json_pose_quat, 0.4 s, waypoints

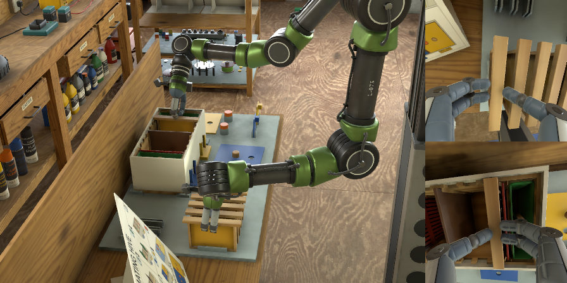R 657 -264 145, 11 9 -99, 0 -100 -9, 10, tips 0 -14 129, 12 14 131, -12 14 131. L 452 243 104, 14 -16 -98, -3 -99 16, 18, tips 0 18 129, 12 -17 131, -12 -17 131. Base. Camera 196 1521 1089, 16 -85 -49, -99 -16 -4
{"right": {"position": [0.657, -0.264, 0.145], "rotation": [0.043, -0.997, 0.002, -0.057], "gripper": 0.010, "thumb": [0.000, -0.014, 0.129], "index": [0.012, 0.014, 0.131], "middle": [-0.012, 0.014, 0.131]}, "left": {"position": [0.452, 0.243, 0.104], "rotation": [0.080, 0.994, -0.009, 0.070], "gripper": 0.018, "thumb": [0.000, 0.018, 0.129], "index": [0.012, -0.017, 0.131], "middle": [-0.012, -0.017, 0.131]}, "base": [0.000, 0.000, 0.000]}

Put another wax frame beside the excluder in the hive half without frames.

{"right": {"position": [0.660, -0.262, 0.143], "rotation": [0.102, -0.993, -0.001, -0.058], "gripper": 0.018, "thumb": [0.000, -0.018, 0.128], "index": [0.012, 0.017, 0.131], "middle": [-0.012, 0.018, 0.131]}, "left": {"position": [0.452, 0.244, 0.103], "rotation": [0.080, 0.994, -0.005, 0.070], "gripper": 0.009, "thumb": [0.000, 0.013, 0.128], "index": [0.012, -0.012, 0.129], "middle": [-0.012, -0.012, 0.129]}}
